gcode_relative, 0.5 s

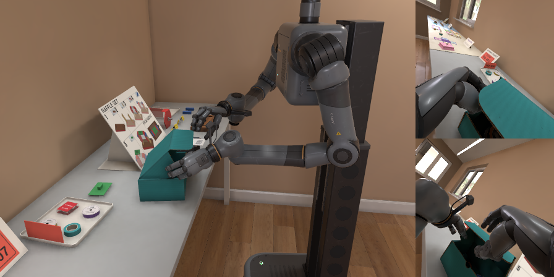R 406 33 202, 44 55 -71, 53 48 70, 44, tips 17 16 123, 26 77 125, 6 77 124, -13 40 67. L 503 170 121, 79 -34 -51, -40 -92 0, 3, tips 18 -37 123, 24 -58 125, 6 -56 123, -13 -42 59. Base. Camera 328 1170 622, 5 -93 -36, -100 -5 -2

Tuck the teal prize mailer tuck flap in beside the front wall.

T1 G91 G1 X27.3 Y55.3 Z-12.5 A-2.7 B-2.0 C3.6 S44.1
T2 G91 G1 X0.0 Y0.0 Z0.0 A0.0 B0.0 C0.0 S0.2
T2 M100 (thumb) -1.2 0.7 0.2
T2 M100 (ring) 0.1 -0.1 1.1
